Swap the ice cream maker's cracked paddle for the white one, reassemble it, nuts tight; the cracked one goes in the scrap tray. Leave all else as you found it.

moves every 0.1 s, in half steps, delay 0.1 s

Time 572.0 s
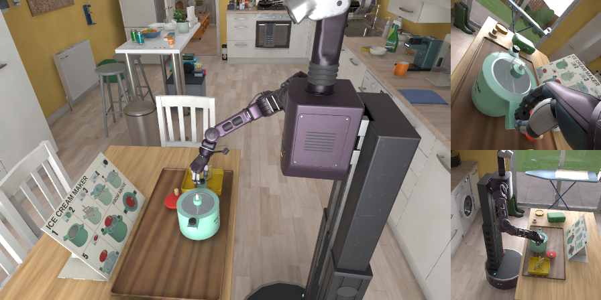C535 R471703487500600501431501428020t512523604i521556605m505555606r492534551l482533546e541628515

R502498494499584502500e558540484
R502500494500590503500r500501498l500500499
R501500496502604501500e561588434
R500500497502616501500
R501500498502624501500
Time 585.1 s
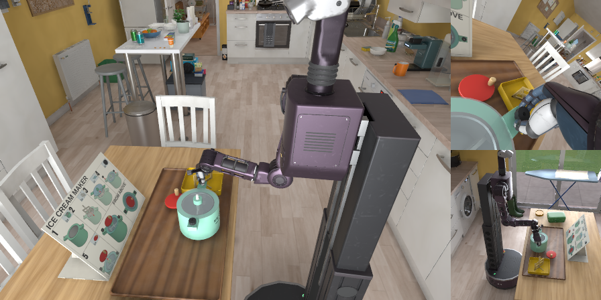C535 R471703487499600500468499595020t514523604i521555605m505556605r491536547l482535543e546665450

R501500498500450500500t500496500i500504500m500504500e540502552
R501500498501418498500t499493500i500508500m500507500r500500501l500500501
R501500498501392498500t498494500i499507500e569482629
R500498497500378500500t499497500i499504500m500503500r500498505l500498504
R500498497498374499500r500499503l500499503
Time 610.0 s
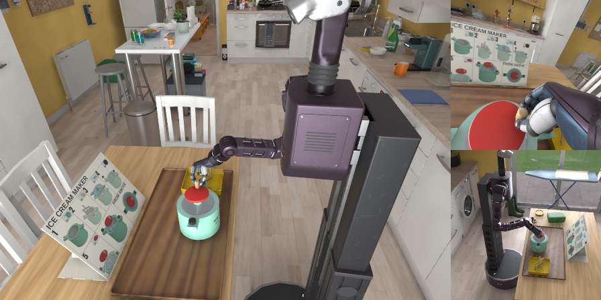C535 R468689469477590464418502557013t513525604i520550605m505551605r491535547l482535543e564658482

Rt502509498i499495499m500496499r500501500
R500502497500498500500t501503499i500498499m500499499
R500502497500500500500t500499500i500501500m500501500r500499500
Rt500497500i500503500m500503500r500499500
Rt500495500i500505500m500505500
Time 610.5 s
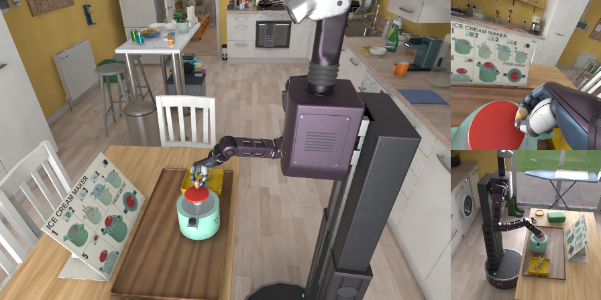C535 R468690469477590464418502557015t513524604i520551606m505551605r491536547l482535543e564658482

R500496497500498500500t500483500i500518499m500519500r500500503l500499503
R498480499i500517499r500499503l500499502
R500460500500500500500t500490500i500512500m500512500r500499506l501498505
R503438503l500500503
R509424508
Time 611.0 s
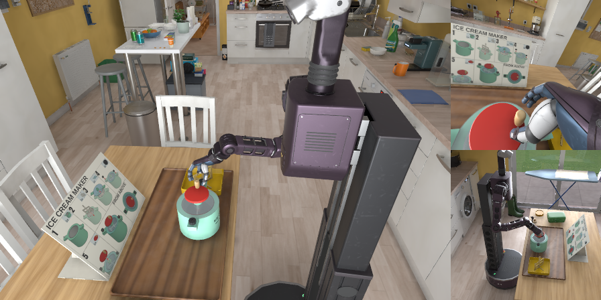C535 R469686469477590464418502557049t513508605i520569605m505570605r492534551l482534546e564658483

R523424525r500500502l500500501e505474546
R538432542l500500501e526454572
R544446550e540440580
R542458546r500500501l500500501e542444564
R531470534e535460540
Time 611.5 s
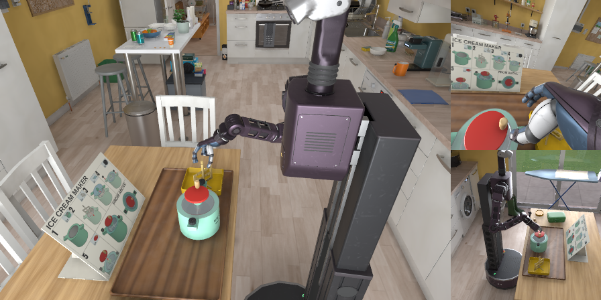C535 R475669476477590464418502557050t513507605i520570606m505571605r492534555l481534548e567650496

R520480520l501499501e523474522
R508492509l501499501
hold
hold
hold
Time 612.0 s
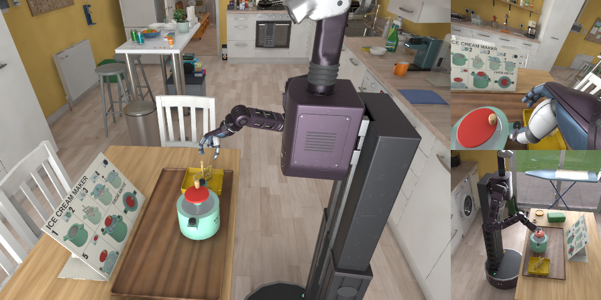C535 R480665482477590464418502557050t513507605i520570606m505571605r492534556l482533550e573644502

hold
hold
hold
hold
hold
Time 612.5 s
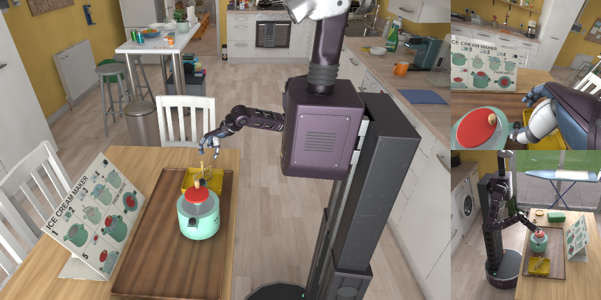C535 R480665482477590464418502557050t513507605i520570606m505571605r492534556l482533550e573644502

hold
hold
hold
hold
hold
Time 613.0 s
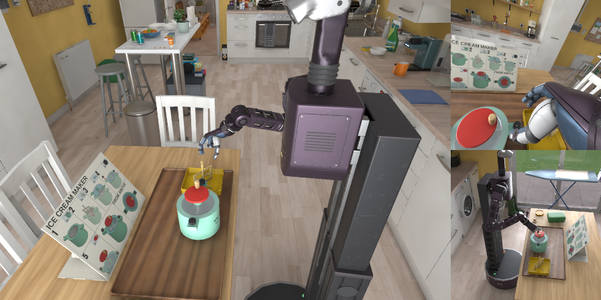C535 R480665482477590464418502557050t513507605i520570606m505571605r492534556l482533550e573644502

done
